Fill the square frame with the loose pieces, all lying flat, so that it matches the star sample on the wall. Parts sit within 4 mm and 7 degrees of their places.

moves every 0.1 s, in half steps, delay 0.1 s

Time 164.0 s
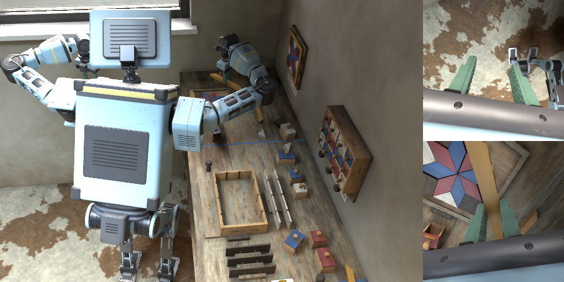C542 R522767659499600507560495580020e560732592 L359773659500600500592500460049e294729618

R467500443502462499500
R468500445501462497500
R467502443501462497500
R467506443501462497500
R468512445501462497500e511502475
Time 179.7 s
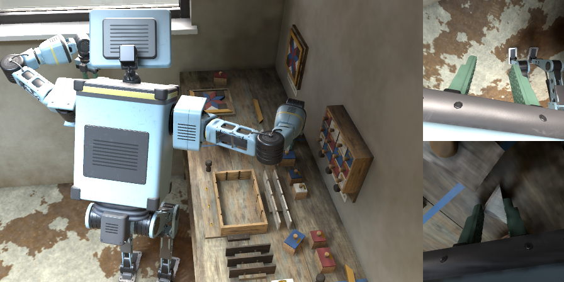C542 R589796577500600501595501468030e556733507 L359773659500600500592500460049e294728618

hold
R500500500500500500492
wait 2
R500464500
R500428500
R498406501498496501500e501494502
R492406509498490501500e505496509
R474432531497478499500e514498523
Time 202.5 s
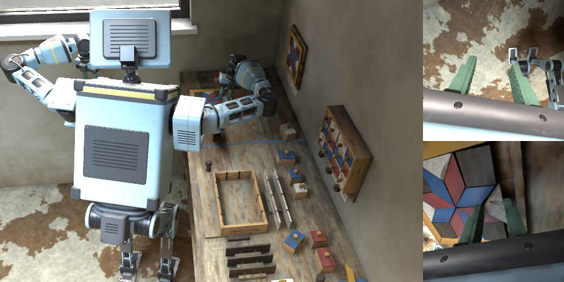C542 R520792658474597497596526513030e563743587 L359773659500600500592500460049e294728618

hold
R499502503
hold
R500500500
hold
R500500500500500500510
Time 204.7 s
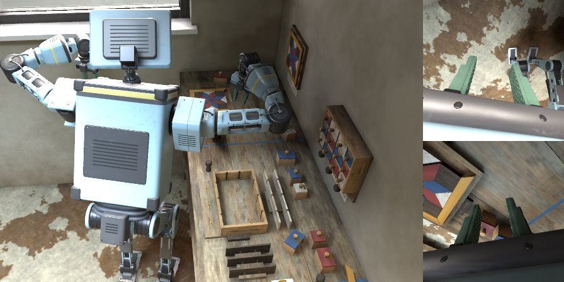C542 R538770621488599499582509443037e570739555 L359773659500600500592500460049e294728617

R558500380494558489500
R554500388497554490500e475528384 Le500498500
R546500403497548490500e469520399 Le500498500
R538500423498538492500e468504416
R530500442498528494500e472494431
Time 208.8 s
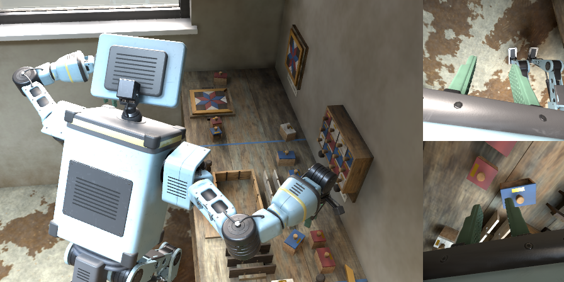C542 R592770454504600500435503424034e526727411 L390773618500600500580500439049e317728593

R571502393503556497500e515502508
R571502395503556495500e523500513
R571504393503556495500e536504520
R567514401503552497500e542508526
R563526408503552497500e550514532
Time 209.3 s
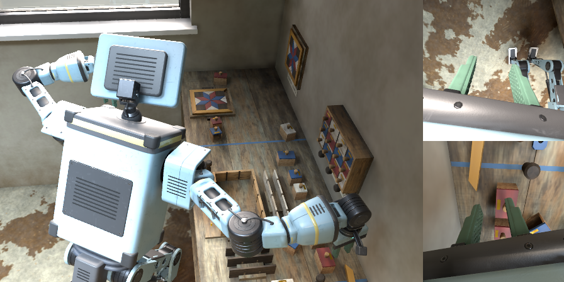C542 R611770424507600501406507467034e531727414 L390773618500600500580500439049e317728593

R545550431501548497500e539526523
R524576458501540497500
R513580481501524497500
R509566495
R507538502500502500500
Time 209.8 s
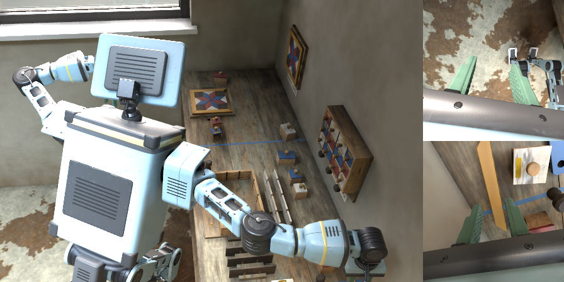C542 R621784408509600500401509505034e539733418 L390773618500600500580500439049e317728593

R503514503
hold
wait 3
R501500502
hold
R501500502
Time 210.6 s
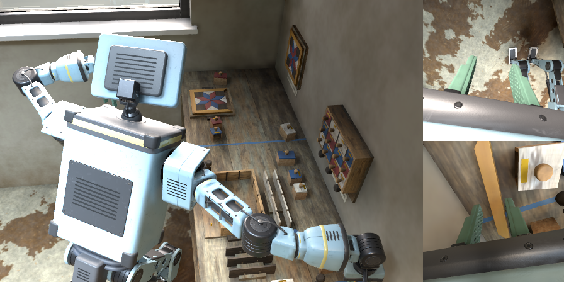C542 R621789408509600500401509506034e540735419 L390773618500600500580500439049e317728593

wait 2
R500518500
R500534500
R500534500
R500524500
R500514500
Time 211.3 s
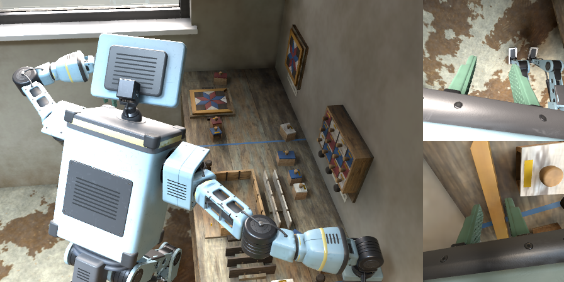C542 R622794408509600500401509506034e540737418 L390773618500600500580500439049e317728593

R500506500
R500502500
R500500500500500500481
hold
hold
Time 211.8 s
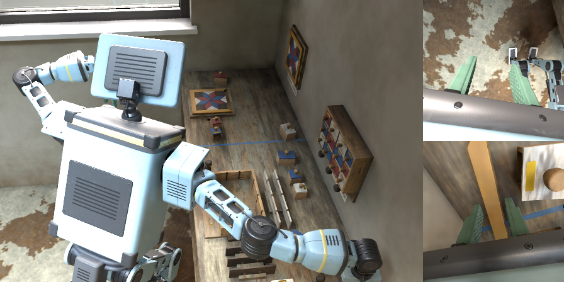C542 R622796408509600500401509506032e540738418 L390773618500600500580500439049e317728593

hold
hold
hold
R496466499499500498490e494490494
R489430499e486478490
R487408498500496500500
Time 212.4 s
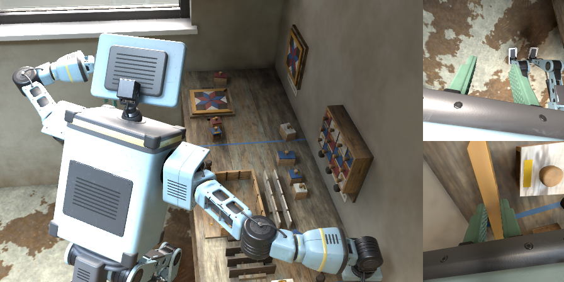C542 R621791408510599500401510506020e539737418 L390773618500600500580500439049e317728593

R489406506499490503500
R493426530499480503500
R493448557496468501500
R485472572496462501500
R477488579498462501500e484496488
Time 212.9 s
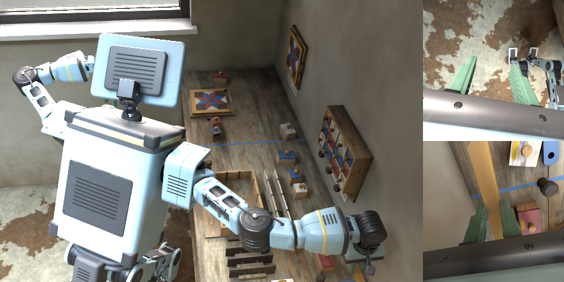C542 R618772416509600499401509487020e537728418 L390773618500600500580500439049e317728593

R473496580499464503500e486502490
R471498581499464503500e491504492
R472502583499462503500
R470502581499462503500
R461500567498464501500
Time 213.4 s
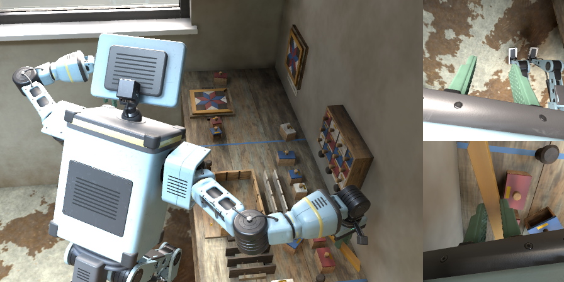C542 R611771438508600500412507454020e533727415 L390773618500600500580500439049e317728593

R452500553498464501500
R446500549499462503500e481504487
R449500550497462503500e486506490
R456500565497464503500e500500500
R464500577499466503500e513500508
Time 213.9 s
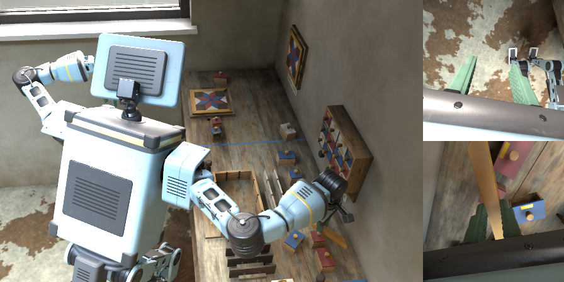C542 R598771453507600499433504426020e529727413 L390773618500600500580500439049e317728593

R468502578499464503500e518504511
R464502571499464503500e518504511
R460500570499466503500e518502511
R459498574498466501500e524502515
R463500586498466501500e538506526
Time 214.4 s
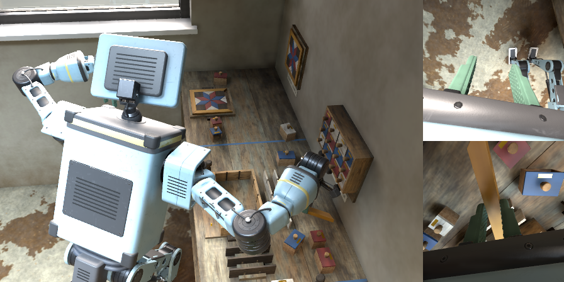C542 R588771473506600500460502408020e533727416 L390773618500600500580500439049e317728593

R470500596499466503500e553508540
R476502600499466503500e563512551
R476502600499466503500
R476500594499466503500
R478500587499464503500
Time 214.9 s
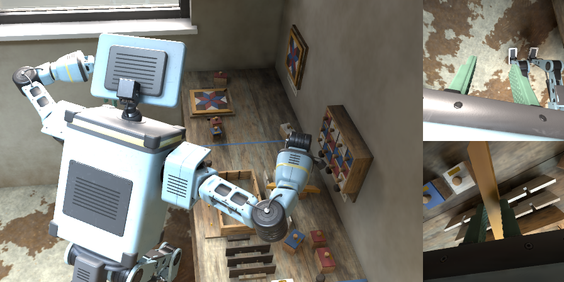C542 R580771499505600499491500400020e548730427 L390773618500600500580500439049e317728593

R481500584500462500500
R483500583500462500500
R485500583499462503500
R487502582499464503500
R490502585498464501500
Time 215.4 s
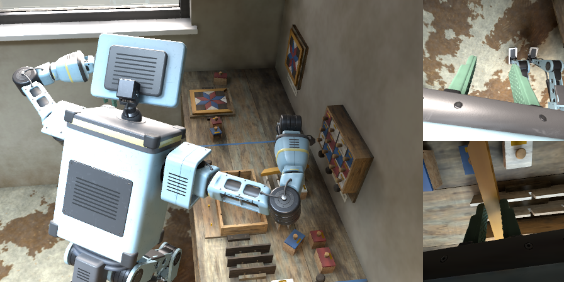C542 R575771522503600500526499403020e562735446 L390773618500600500580500439049e317728593

R492500587500464500500
R494500584500464500500
R492500580500462500500
R484500579499462503500e513520586
R475500579499464503500e508514582
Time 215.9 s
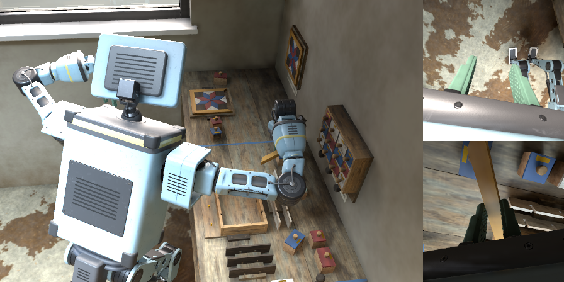C542 R573771544503600500558498418020e570745470 L390773618500600500580500439049e317728593

R471500581500464500500e503508581
R471502581500462500500e499496576
R471500581501462502500e496484573
R471500581501464502500e492478574
R470500581501464502500e489472571
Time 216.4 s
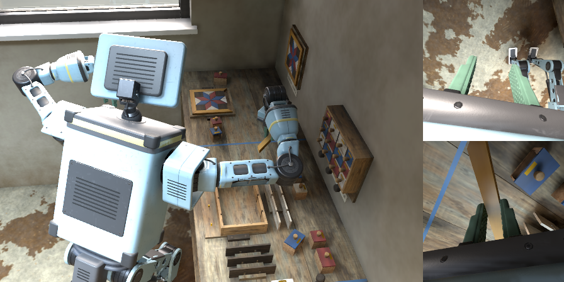C542 R565771566501600500582499443020e571745492 L390773618500600500580500439049e317728593

R471500581500462500500e485470570
R471500581500462500500e480474574
R473500578501464502500e477484571
R476502569501468502500e476494562
R480502555503476501500e479496553
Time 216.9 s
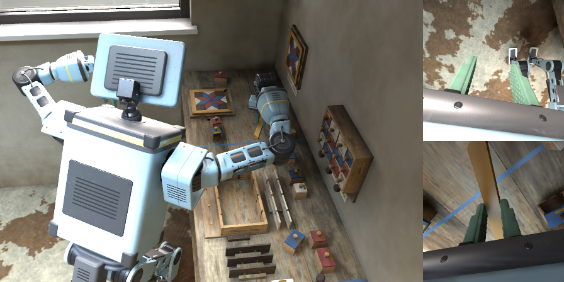C542 R557771587500600499597500474020e566739512 L390773618500600500580500439049e317728593

R488500529502486499500
hold
R502496499
hold
R500500500 B501500501
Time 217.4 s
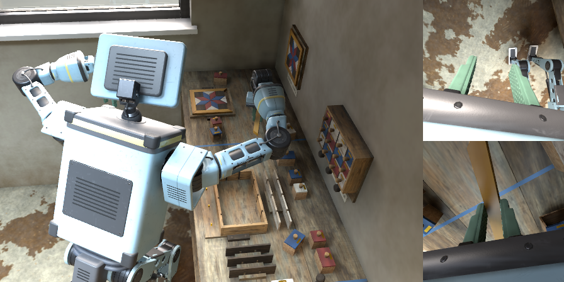C542 R555771593501600500599499483020e563738519 L390773618500600500580500439049e317728593

B509502509
B523506524
B538510539
B548514550
B553515555
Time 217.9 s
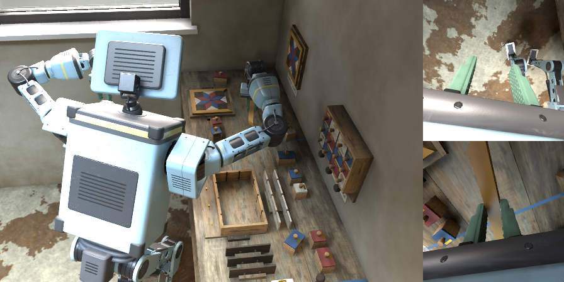C542 R548771615500600500600500491020e563738537 L381773626500600500584500446049e311728595

B551515553
B544512546
B531509533
B516504518
hold
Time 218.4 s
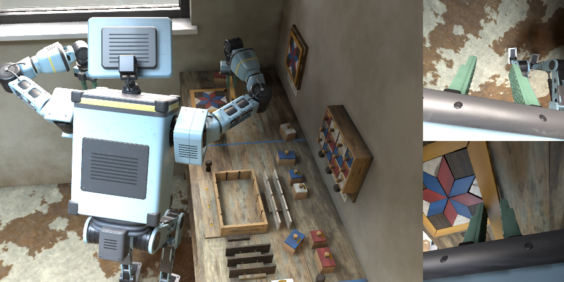C542 R527772659501600499600499508020e554738586 L361773642500600499592499461049e297728599

hold
hold
hold
hold
hold
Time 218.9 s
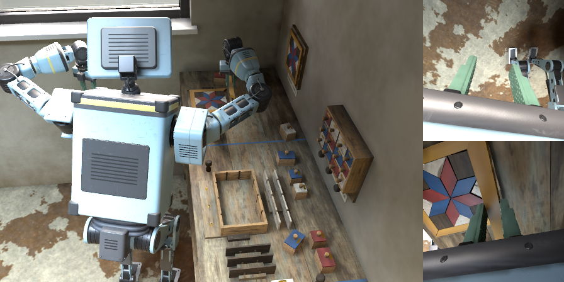C542 R527772658501600500600499508020e554738588 L361773641500600500592500461049e296728599

hold
R498536501500498506500
R497570503499494515500
R497578503499494517500
R497560503500496513500
